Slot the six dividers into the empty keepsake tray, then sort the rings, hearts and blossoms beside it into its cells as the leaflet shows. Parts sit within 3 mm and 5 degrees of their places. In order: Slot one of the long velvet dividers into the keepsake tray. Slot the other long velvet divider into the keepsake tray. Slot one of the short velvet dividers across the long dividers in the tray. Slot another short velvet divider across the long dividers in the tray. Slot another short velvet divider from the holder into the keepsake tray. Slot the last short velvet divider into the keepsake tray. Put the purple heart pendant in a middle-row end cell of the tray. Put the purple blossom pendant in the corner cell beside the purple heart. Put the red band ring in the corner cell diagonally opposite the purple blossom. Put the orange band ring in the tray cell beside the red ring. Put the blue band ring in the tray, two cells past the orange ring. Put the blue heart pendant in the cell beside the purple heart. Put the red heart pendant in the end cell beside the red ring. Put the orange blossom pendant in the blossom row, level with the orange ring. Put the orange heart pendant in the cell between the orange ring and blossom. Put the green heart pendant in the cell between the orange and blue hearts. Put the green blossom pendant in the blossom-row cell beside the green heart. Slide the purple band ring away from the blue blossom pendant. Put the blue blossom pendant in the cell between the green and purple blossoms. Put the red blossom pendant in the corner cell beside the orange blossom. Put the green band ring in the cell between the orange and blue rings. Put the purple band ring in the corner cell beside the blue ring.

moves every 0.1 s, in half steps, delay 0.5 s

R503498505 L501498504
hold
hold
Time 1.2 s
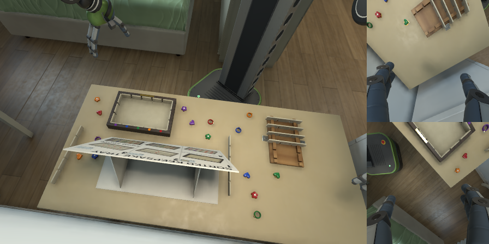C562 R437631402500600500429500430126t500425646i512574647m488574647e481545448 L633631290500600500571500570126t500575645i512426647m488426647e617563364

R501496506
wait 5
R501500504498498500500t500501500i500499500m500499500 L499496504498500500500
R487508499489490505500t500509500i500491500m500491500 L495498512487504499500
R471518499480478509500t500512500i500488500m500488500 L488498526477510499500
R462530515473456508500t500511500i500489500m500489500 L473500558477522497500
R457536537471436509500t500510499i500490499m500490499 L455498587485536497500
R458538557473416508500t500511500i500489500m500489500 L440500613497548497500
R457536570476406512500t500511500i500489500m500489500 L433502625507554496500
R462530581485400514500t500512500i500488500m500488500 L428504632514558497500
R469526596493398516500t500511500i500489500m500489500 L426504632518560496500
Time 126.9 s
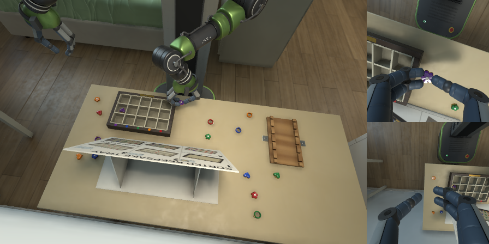C562 R405620379500600500600500502022t500480646i512519646m488519646e460595451 L503671363491600497600509501013t500515629i512485631m488486631e556597419

L456498488503602503500
L419500478502596501500
L386500469502584501500
L362498463500564502500i500504497
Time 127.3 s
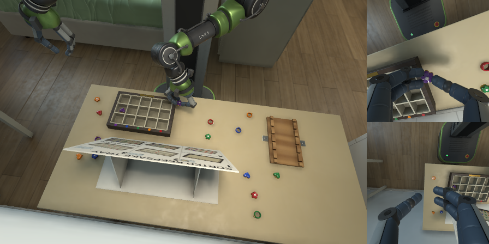C562 R405620379500600500600500502022t500480646i512519646m488519646e460595451 L501671363495600504581506442013t500515629i512485631m488486631e557597420

L351498461500546502500
L347498462500536502500
L349498462500532502500
L360498465500528502500
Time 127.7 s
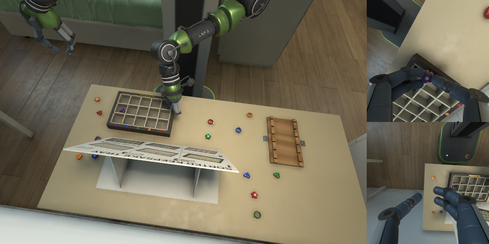C562 R405620379500600500600500502022t500480646i512519646m488519646e460595451 L492671360498600508532509406013t500515629i512485631m488486631e558597421

L375502468500524502500
L408510476500518502500
L441514483500512502500
L472512494
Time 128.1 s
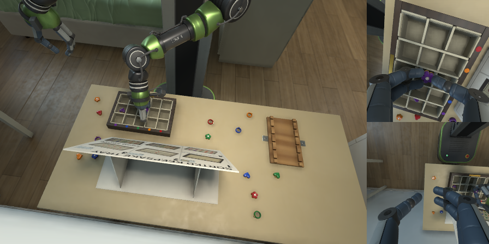C562 R405620379500600500600500502022t500480646i512519646m488519646e460595451 L465671353501600510503510400013t500515629i512485631m488486630e539593410

L489504498499502502500
hold
L502498501
hold
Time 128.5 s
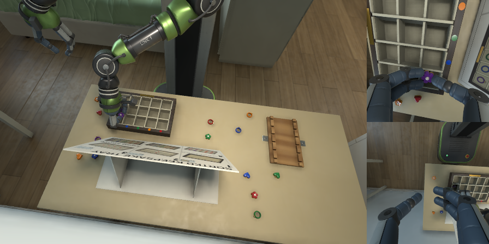C562 R405620379500600500600500502022t500480646i512519646m488519646e460595451 L444673348502599510488510401013t500515629i512485631m488486630e516582398

hold
hold
L500506500
L500510502
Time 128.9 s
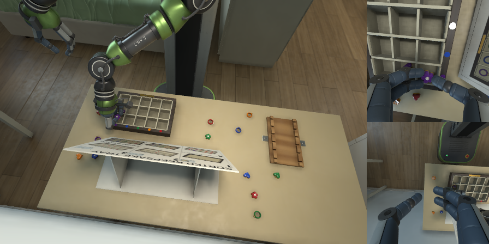C562 R405620379500600500600500502022t500480646i512519646m488519646e460595452 L441674347502600510487510401013t500515629i512485631m488486630e511577396

L500510502500502502500
hold
L502500501
L502498501500500500500
hold
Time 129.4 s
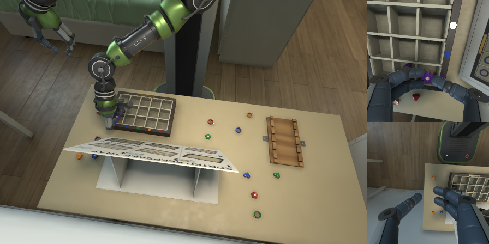C562 R405620379500600500600500502022t500480646i512519646m488519646e460595451 L441675347502600510487510401013t500515629i512485631m488486630e510577396

L502498501
Lt500498500i500503499m500502499
Lt500499500i500501500m500501500
Lt500501500i500499500m500499500
Lt500502500i500498500m500498500
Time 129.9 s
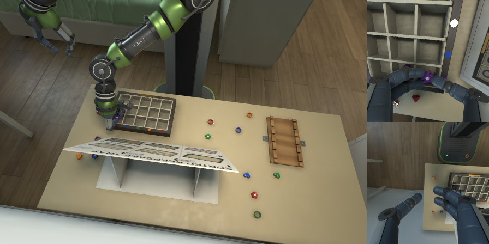C562 R405620379500600500600500502022t500480646i512519646m488519646e460595451 L441676347501599510486510402013t500515629i512485631m488486630e510576395

Lt500504500i500496500m500496500
Lt500505500i500495500m500495500
Lt500513501i500491500m500490500
Lt500514501
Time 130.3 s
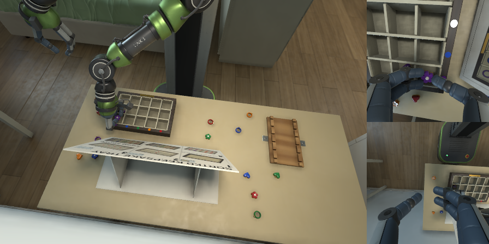C562 R405620379500600500600500502022t500480646i512519646m488519646e460595451 L441676347501599510486510402013t500515629i512485631m488485631e509576395

Lt500514501
Lt500513502
L504500499
L515490501500494500500t500507502
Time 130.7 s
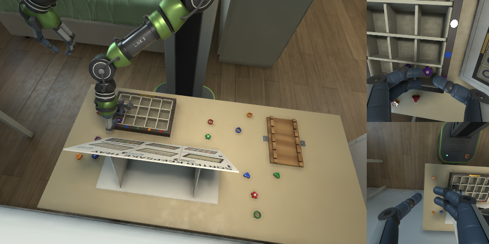C562 R405620379500600500600500502022t500480646i512519646m488519646e460595451 L441676347501600510486510402020t500518628i512481631m488481631e510576395

L531478501500488500500
L566474503500472500500t500502502
L600476505498458500500t500496501
L631486506496444499500t500493500
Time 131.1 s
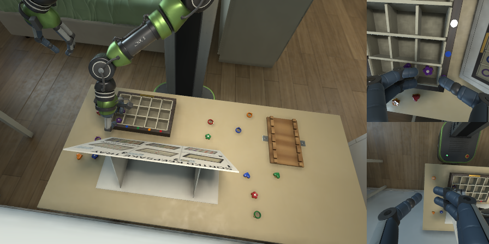C562 R405620379500600500600500502022t500480646i512519646m488519646e460595451 L441675347501600510486510401037t500529628i512474631m488474631e510576395

L647492506496436499500
L655498504495430497500
L657500504497430497500
L657500504497430497500
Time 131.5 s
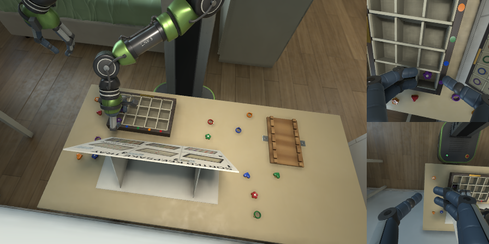C562 R405620379500600500600500502022t500480646i512519646m488519646e460595451 L448672347500600509496509401043t500534630i512474631m488474631e517582398

L657500504497430497500
L657500504495430495500
L657500504496430493500
L657502504496430493500
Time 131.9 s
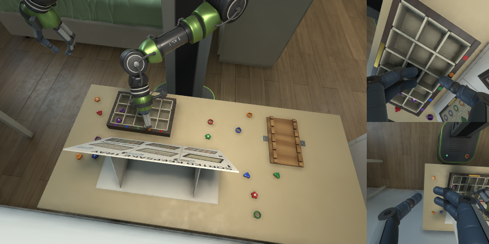C562 R405620379500600500600500502022t500480646i512519646m488519646e460595451 L473671347497600506535507406037t500528630i512474631m488474631e536592407

L653504505499432494500
L639514504499438494500
L618526505499446494500
L581536503499464496500
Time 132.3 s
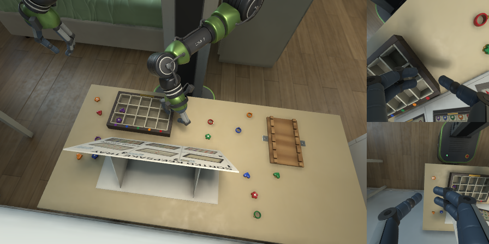C562 R405620379500600500600500502022t500480646i512519646m488519646e460595451 L501671348496600503570504429037t500528630i512474631m488474631e551596415

L546538504499480496500
L516528500
hold
hold
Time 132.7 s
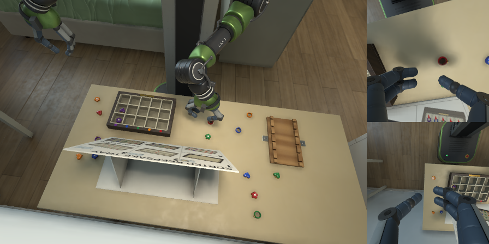C562 R405620379500600500600500502022t500480646i512519646m488519646e460595451 L527672348498600501593502462036t500528630i512474631m488474631e560597422

hold
hold
hold
hold
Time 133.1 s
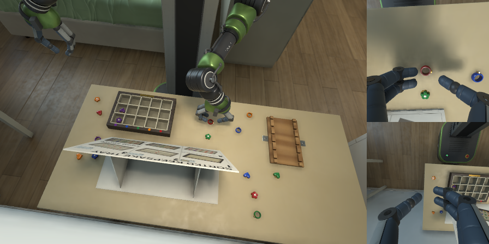C562 R405620379500600500600500502022t500480646i512519646m488519646e460595451 L535678348500600501597500474036t500528630i512474631m488474631e561597423

L501504504498510500500
L499508506498522500500
L499518506498526500500
L497522505499522502500
L499518504500514502500
hold
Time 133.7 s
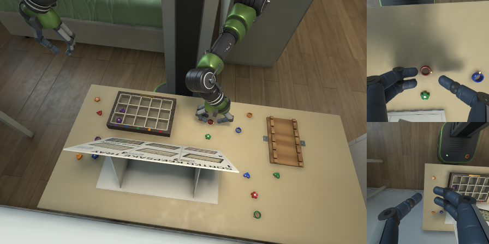C562 R405620379500600500600500502022t500480646i512519646m488519646e460595451 L535678348500600500597500474036t500528630i512474631m488474631e561597423

L500502502
hold
hold
L500500502t500495500i500505500m500504500
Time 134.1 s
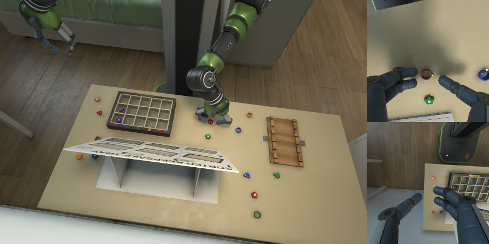C562 R405620379500600500600500502022t500480646i512519646m488519646e460595451 L534681349500600500592500461036t500528630i512474631m488474631e562597424

L502502501498500499500m500505500
Lt500495500i500506500m500505500
L500502502t500495500i500506500m500505500
Lt500495500i500506500m500505500
L500500502t500495500i500506500m500505500
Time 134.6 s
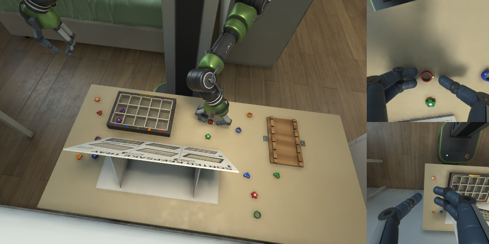C562 R405620379500600500600500502022t500480646i512519646m488519646e460595451 L534682349499600500591500459036t500527630i512474631m488474631e562597424

Lt500495500i500506500m500505500
Lt500495500i500506500m500505500
Lt500500499i500500499m500505500
Lt500498499i500502498m500502499
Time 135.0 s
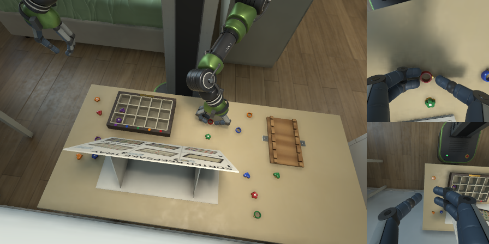C562 R405620379500600500600500502022t500480646i512519646m488519646e460595451 L534683349500600499591500459024t500521630i512481631m488480631e562597425

Lt500497498i500503498m500502498
Lt500496498i500503498m500502498
Li500503499
hold
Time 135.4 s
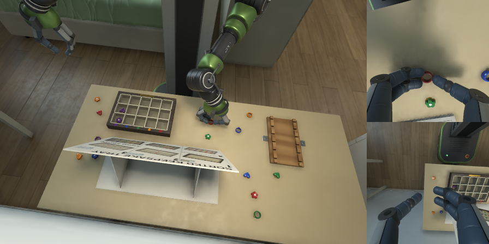C562 R405620379500600500600500502022t500480646i512519646m488519646e460595451 L534682349500600499591499459015t500516630i512486632m488484631e562597425

hold
L499494502500504500500t500496498i500504498m500503498
L493486504500508500500
L480484509500522500500
L462484513500538498500m500503499
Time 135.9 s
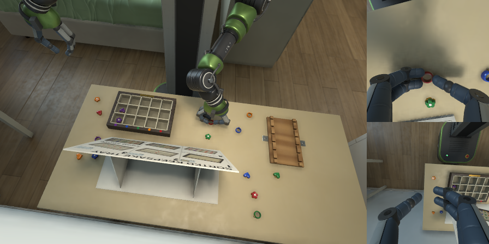C562 R405620379500600500600500502022t500480646i512519646m488519646e460595451 L534683349500600499591499459014t500516629i512486631m488484631e562597425

L440490523498562499500t500497499i500503499m500502499
L420490527498582499500
L407490532498596499500
L401484534498602499500t500496498i500503498m500503499
